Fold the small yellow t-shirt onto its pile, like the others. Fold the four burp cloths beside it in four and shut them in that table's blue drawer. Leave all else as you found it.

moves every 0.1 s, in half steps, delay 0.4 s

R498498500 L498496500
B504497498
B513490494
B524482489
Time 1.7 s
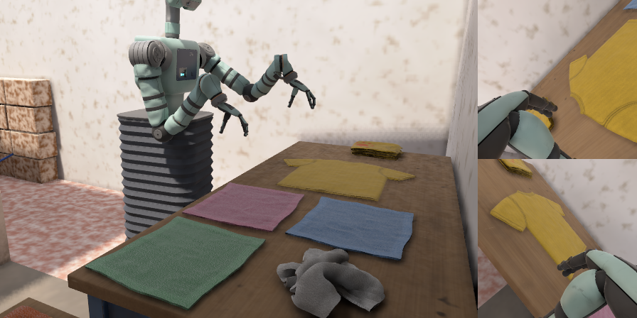C514 R495561610500600500594500466081t513490603i518589604m503590605e422565637 L566541666500600500406500534081t513510603i518411604m503410605e514533732

B534474485
B541469482
B544467480
B543468481
B537472484
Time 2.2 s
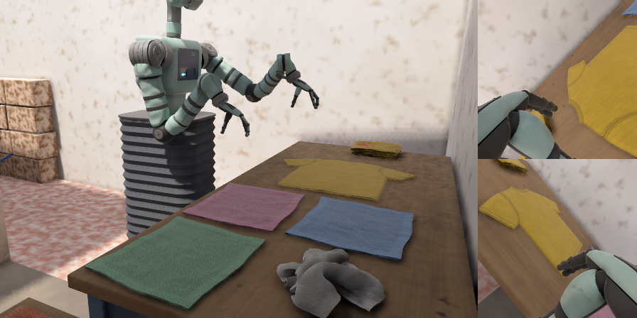C514 R497560602500600499593500464081t513490603i518589604m503590605e425565631 L569540656500600499407501537081t513510603i518411604m503410605e519533724

B527479487
B516488492
hold
hold
hold
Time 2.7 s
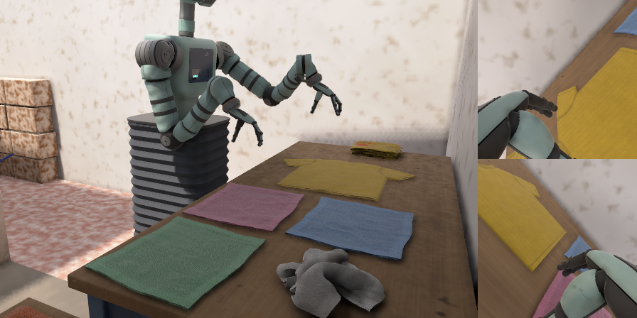C514 R507561572499600501591501458081t513490603i518589604m503590605e436565607 L583542622500600501409499542081t513510603i518411604m503410605e536533694

hold
hold
hold
hold
hold
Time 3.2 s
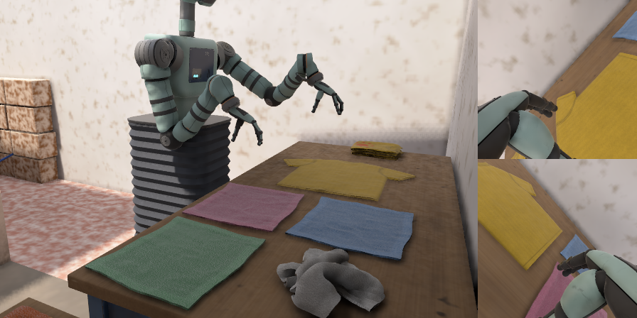C514 R506560569500600500590500457081t513490603i518589604m503590605e437565603 L583541618500600500410500544081t513510603i518411604m503410605e539533688

hold
hold
R500500500e498504490 L498500500
R500512498e489518464 L500512498e496522491
R498528500e481534441 L500530498e489546482
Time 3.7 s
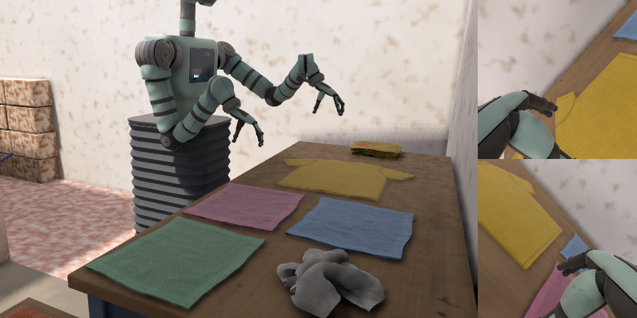C514 R507561568500600500590500457081t513490603i518589604m503590605e438565603 L583541617500600500410500544081t513510603i518411604m503410605e539533688

R498542500e476544432 L498544500e489562480
R500550500e473542426 L498552500e487568481
R498548500502500500500e479540435 L498546500500500500500e488564478
R498542500e488536443 L498540500e490562478
R498536500e495536456 L499538502e490560476
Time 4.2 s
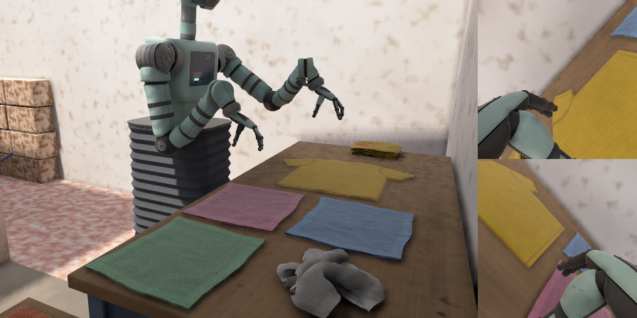C514 R507566568499600500590501456081t513490603i518589604m503590605e434569596 L584547617500600500410500544081t513510603i518411604m503410605e537538686

R499534502500500500500e503540479 L499534502e487558472
R499532502e507542494 L497530503e482558463
R498522500e517544504 L497520503e478554454
Re518532506 Le475534451
R499496502500500498500 L498494500
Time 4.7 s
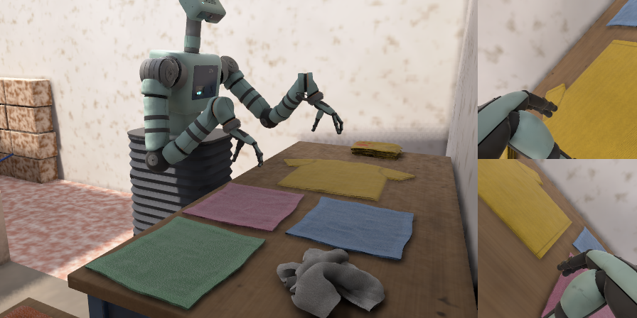C514 R507578568499600500590501456081t513490603i518589604m503590605e429580579 L584559617499600500410499544081t513510603i518411604m503410605e534557681

hold
hold
hold
R513500501t500501501i500499501m500498500e510498483 L489502513500502500500t500499500i500501500m500502500e500510515
R527500499t500507501i500493501m500493500e524496480 L478504526500506498500t500493501i500507501m500507500e498518532
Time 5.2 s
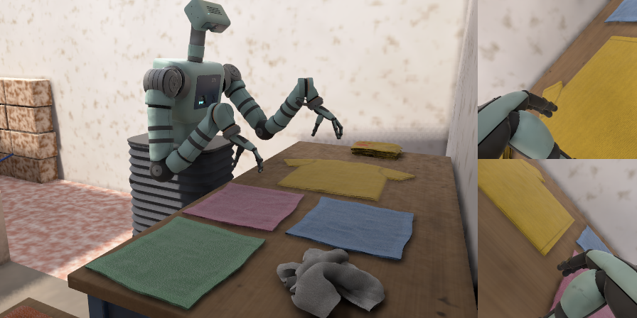C514 R507583568500600500590500456081t513490603i518589604m503590605e432589579 L584563617499600500410500544081t513510603i518411604m503410605e528568670

R537498501t500511501i500488501m500488500e535494483 L466508537500508500500t500489501i500512501m500512500e497524546
R544498501t500514501i500489500m500488500e539490476 L458512546500508500500t500485501i500514501m500512500e498524558
R546498501t500513500i500494499m500488500e539490476 L458516548500510500500t500487500i500512500m500512500e501522568
R545498499t500512500i500493499m500488500e539490484 L457518544500510502500t500488500i500511500m500512500e501518570
R543498499t500502500m500493500e536490489 L459522541500508502500t500496500i500502500m500502500e491520560
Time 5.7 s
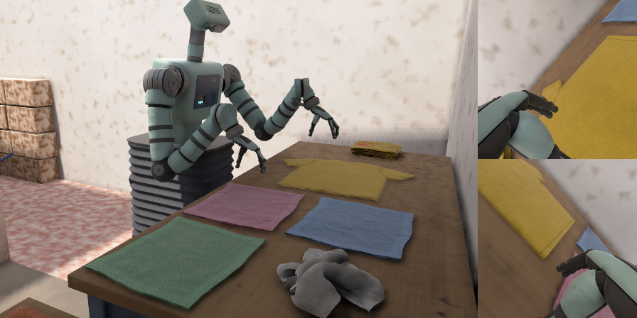C514 R510583568500600500590500456081t513492604i518586605m503587605e434588577 L581564619501600500411501545081t513508604i518413605m503413605e528570674

R539498500500502500500t500511500i500492500e532490490 L460526539500508502500t501482498i500511499m500507499
R537500499t500502500i500499500m500498500e531490490 L462526537500510502500t500496500i500504500m500504500
R534500497t500504500i500496500m500497500 L465528534500508500500t500490499i500507499m500505499
R535500499t501510498i500492499m500494499 L467530531500508500500t499504500i500499500m500502500
R533500500t502524494i500482497m500490498 L466532529500508502500
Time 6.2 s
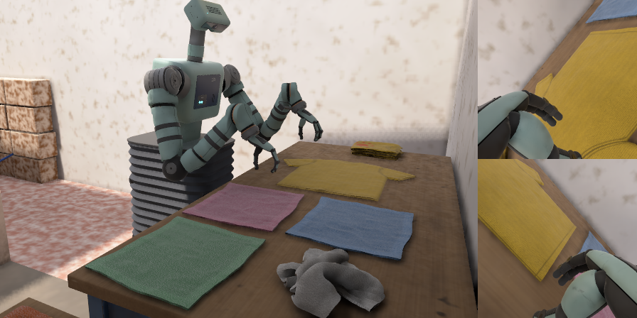C514 R523583568499600500590501456049t513509605i518572605m503569605e445586573 L570569631501600500415501553048t513491605i518431606m504430605e526576691

R531506498t500501500i500498500m500499500 L468536527500506502500
R526512497t499492501i500505501 L471538524500506500500
R522516498 L474538521500506500500i500499500
R518518499i500504500 L479536516500504502500
R512516499 L485530512500504500500
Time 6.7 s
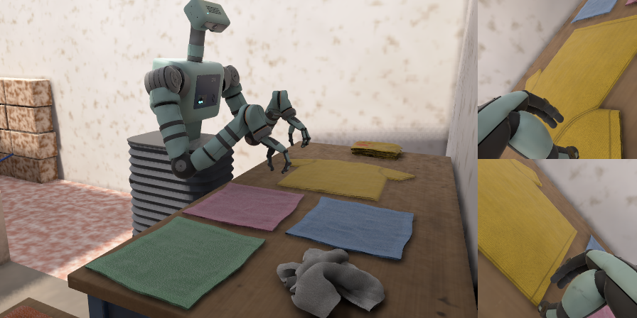C514 R534584567499600500589501455021t514526602i518558604m504562604e453583571 L560579641501600500420501560038t513485604i518435605m504434605e518582705

R508512498 L488522509
L493510504
hold
L498498500
hold
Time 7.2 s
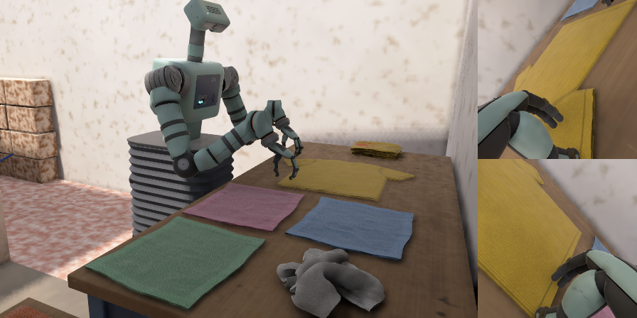C514 R540589566499600500589501455039t512513604i518565605m503565605e455582568 L554589646501600500423501563040t512486604i518434605m504434605e509584716

R499498502
hold
L498496500
L496494501
hold
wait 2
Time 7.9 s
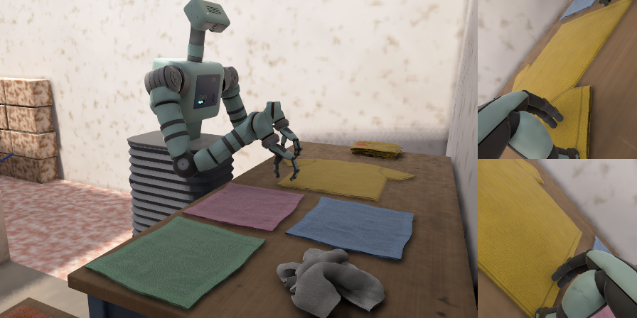C514 R540590566499600500589501455039t512513604i518565605m503565605e455582568 L554590646501600500423501563040t512486604i518434605m504434605e508584718

R498500500 L500502500
R498504500 L500506500
R498510500 L498510500
R498512500 L498512500
R498512500 L498514500
R498512499 L498514500
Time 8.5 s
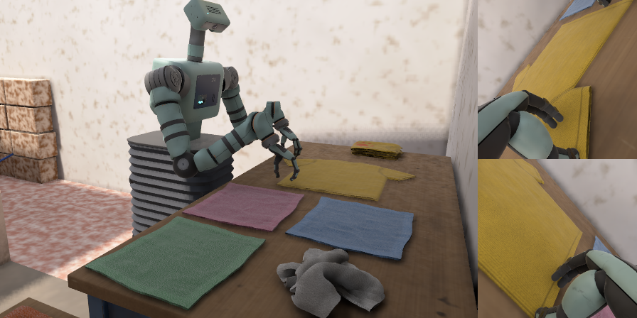C514 R540590566499600500589501455039t512513604i518565605m503565605e455582568 L554590646501600500423501563040t512486604i518434605m504434605e508585718

R498510499 L498508500
R498506500 L498504500
hold
hold
Lm500500501
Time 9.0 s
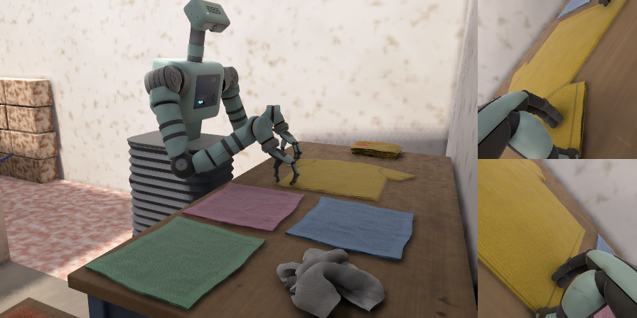C514 R540594566499600500589501455039t512513604i518565605m503565605e453582568 L554594646501600500423501563040t512486604i518434605m504434605e507585720

Lt501501501
Rm500501501
Ri500501501
Rt500504500i500497500m500497500 L498502500t500497500i500504500m500504500
R498504500t500505500i500495500m500495500 Lt500495500i500505500m500505500
Ri500495500 L498504500m500505500
Rt500504500i500495500m500496500 Lt500495500i500505500m500505500
Rt500504500i500495500m500496500 Lt501495500i500504500m500505500
Rt500504500i500495500m500496500 Lt501495500i500504500m500505500
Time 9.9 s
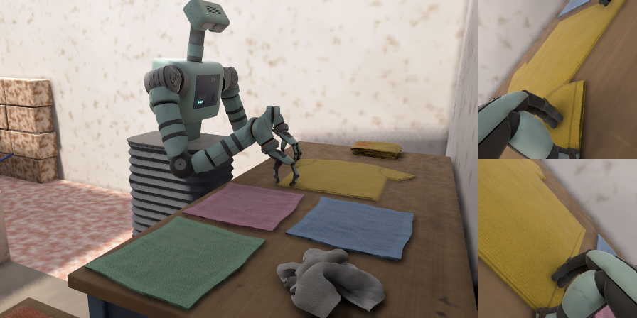C514 R540595566500600500589500455039t512513604i518565605m503565605e452582567 L554595646501600500423501563039t512486605i518435605m504434605e506585720

Rt500504500i500495500m500496500 Lt501494500i500505500m500505500
Rt500504500i500495500m500496500 Lm500505500
Rt500504500i500495500m500496500 Lt500494499i500505500m500505500
Rt500504500i500495500m500496501 Lt500493499i500505500m500505500
Rt500504500i500495500m500496501 Li500505500m500505500
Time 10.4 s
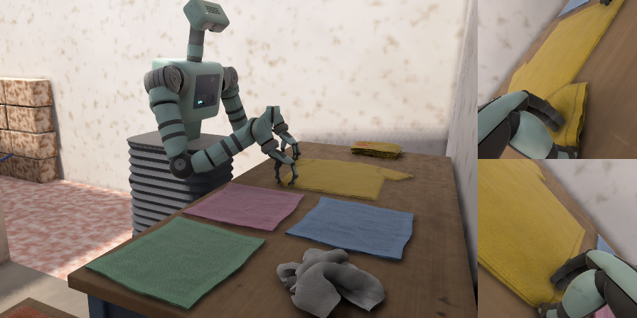C514 R540595566500600500589500455027t513520604i518560605m504559605e452582567 L553595646501600500423501564029t512483605i518441605m504442605e506585720

Rt500504500i500494500m500496500 Lt500495500i500505500m500505500
Rt500504500i500494500m500495500 Lt500496500i500505500m500505500
Rt500504500i500494500m500495500 Lt500496500i500505500m500505500
Rt500504500i500494500m500495500 L499504502502500501500t500495500i500505500m500505500
Rt500505500i500494500m500495500 Li500505500m500505500
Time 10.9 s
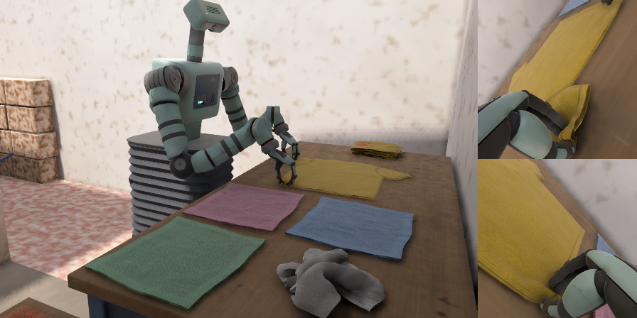C514 R540595566500600500589500455016t513525604i518555605m504553605e452582567 L554595646501600500423501564017t512477604i518447605m504448605e506585720

Rt500505500i500493500m500495500 Lt500495500i500505500m500505500
Rt499506500m500495500 Lt500495500i500505499m500505500
R499506502t499507499i500499499m500495500 Lt500494500i500506499m500505500
Rt499504499m500494499 Lt500493500m500505500
Rt501515495i499490497m500496498 L500504500500500500500t501487496i499508497m500504498
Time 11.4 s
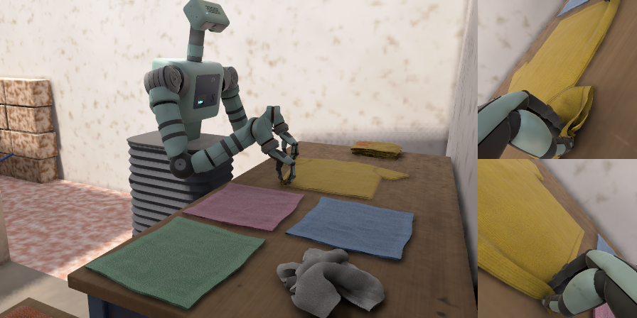C514 R540595566500600500589500455005t513530605i518547606m504547605e452582567 L553595646501600500423500564005t512472605i518454606m504455605e507585720

Rt503529487i498480492m501491495 Lt504471486i497518491m501510494
Rt505541475i497471485m501487492 Lt506459475i496527484m501515491
Rt506543473i497471483m501486492 Lt507458473i496528483m502515491
R496502501 L499502502
R496498501 L497496503
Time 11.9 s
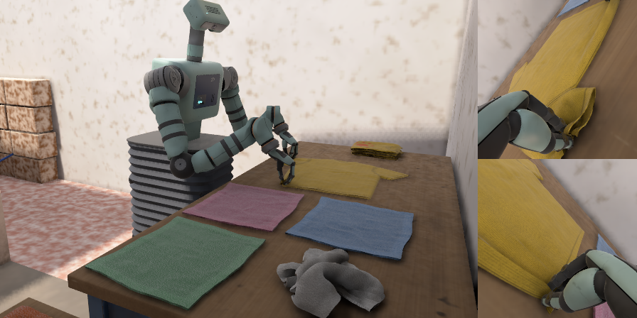C514 R540595566500600500589500455001t513531606i518545606m503543606e453582567 L553595646501600500423500564000t512470606i518458605m503459606e507585719

R495492503i496472483 L495490503
R491486504t506544472 L491484504
R487484505 L489484505
R485486506 L487486505500498500500
R485490506 L483490506500494500500
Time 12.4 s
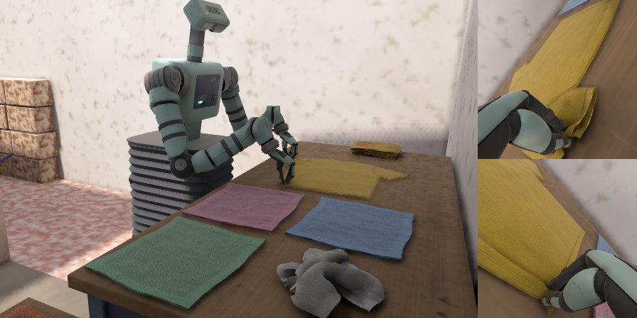C514 R540595566500600500589500455000t513531606i518543606m503542605e452582568 L553594646500600500423500564000t512469605i518459605m503460605e507585720

R484494508 L482494509500490500500
R484494508 L484496508500490500500
R485496506e491502496 L487496505500492500500
R491498504 L491496504500494500500
hold
